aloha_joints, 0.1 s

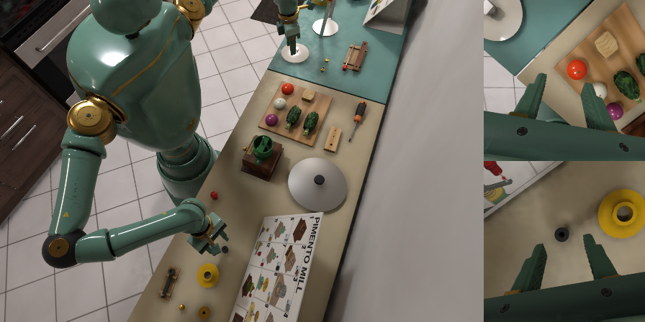R joints 76 71 -88 119 -148 84 46, 455 -350 60, 33 -10 -94, -25 -97 1, 48. L joints 62 87 -48 124 -132 112 35, 388 418 201, 17 5 -98, 58 -82 6, 46. Torso joints 341. Base. Camera 619 -411 940, -23 37 -90, 90 44 -5
[1.090, 1.517, -0.830, 2.156, -2.296, 1.953, 0.603, 0.42, 1.324, 1.232, -1.539, 2.075, -2.588, 1.461, 0.797, 0.44, 0.341, 0.000, 0.000, 0.000]

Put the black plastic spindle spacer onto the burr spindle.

[1.185, 1.411, -0.808, 2.234, -2.368, 2.110, 0.343, 0.42, 1.323, 1.232, -1.538, 2.074, -2.589, 1.458, 0.797, 0.44, 0.341, 0.000, 0.000, 0.001]
